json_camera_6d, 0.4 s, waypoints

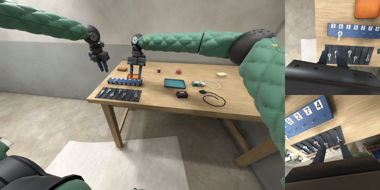R -49 -125 641, -11 95 29, 95 19 -24, 45. L -261 -172 650, 4 68 73, 95 19 -24, 26. Camera 405, 0 -79 -62
{"right": {"position": [-0.049, -0.125, 0.641], "rotation": [0.280, -0.249, 0.927, 0.953, 0.186, -0.238], "gripper": 0.045}, "left": {"position": [-0.261, -0.172, 0.650], "rotation": [0.303, -0.704, 0.642, 0.952, 0.193, -0.238], "gripper": 0.026}}

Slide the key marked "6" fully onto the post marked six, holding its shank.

{"right": {"position": [-0.048, -0.125, 0.641], "rotation": [0.280, -0.248, 0.927, 0.953, 0.186, -0.238], "gripper": 0.045}, "left": {"position": [-0.273, -0.186, 0.634], "rotation": [0.303, -0.701, 0.646, 0.952, 0.194, -0.237], "gripper": 0.026}}
